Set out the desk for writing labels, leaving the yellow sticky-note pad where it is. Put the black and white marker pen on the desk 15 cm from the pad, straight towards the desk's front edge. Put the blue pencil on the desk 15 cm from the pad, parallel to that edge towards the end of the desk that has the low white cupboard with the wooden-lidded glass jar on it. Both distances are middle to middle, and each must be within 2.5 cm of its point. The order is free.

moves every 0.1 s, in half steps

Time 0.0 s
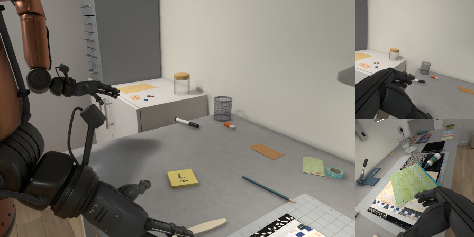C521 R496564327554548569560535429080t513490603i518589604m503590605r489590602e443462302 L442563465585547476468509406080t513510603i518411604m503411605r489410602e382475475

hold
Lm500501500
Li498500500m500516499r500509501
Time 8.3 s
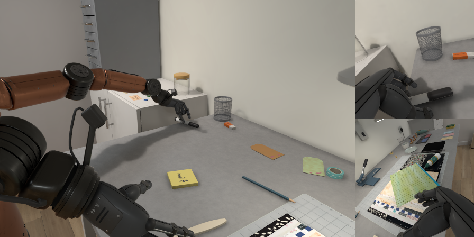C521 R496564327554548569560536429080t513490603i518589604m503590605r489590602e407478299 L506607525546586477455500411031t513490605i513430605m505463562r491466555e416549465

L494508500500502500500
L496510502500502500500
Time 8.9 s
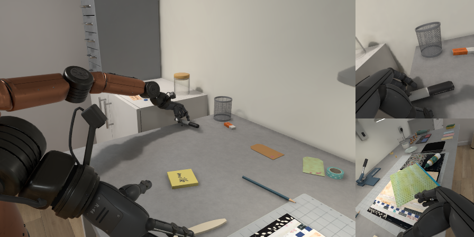C521 R496564327554548569560536429080t513490603i518589604m503590605r489590602e407478299 L505610525545586476453500412031t513491605i513430605m505463562r491466555e416552465

L501512498
L500510500
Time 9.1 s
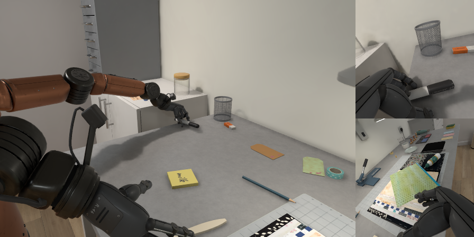C521 R496564327554548569560536429080t513490603i518589604m503590605r489590602e407478299 L505611525545586476453500412031t513491605i512430605m505463562r491466555e417553464

L500498500
L500498497
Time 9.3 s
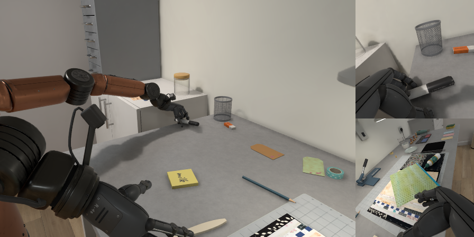C521 R496564327554548569560536429080t513490603i518589604m503590605r489590602e407478299 L505611525545586476453500412031t513491605i513430605m505463562r491466555e417554464

hold
hold
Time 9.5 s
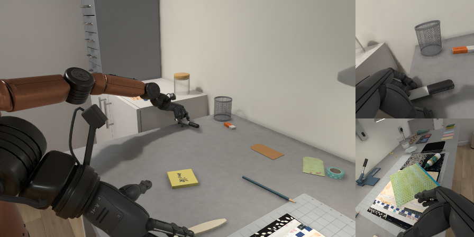C521 R496564327554548569560536429080t513490603i518589604m503590605r489590602e407478299 L505611525545586476453500412031t513491605i512430605m505463562r491466555e417553464

hold
hold
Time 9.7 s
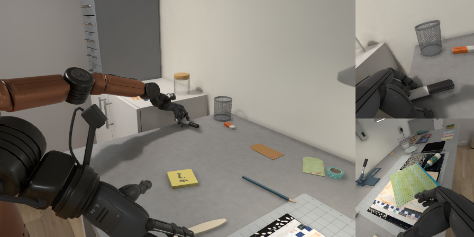C521 R496564327554548569560536429080t513490603i518589604m503590605r489590602e407478299 L505611525545586476453500412031t513491605i513430605m505463562r491466555e417553464

hold
Lt500496500i500505500
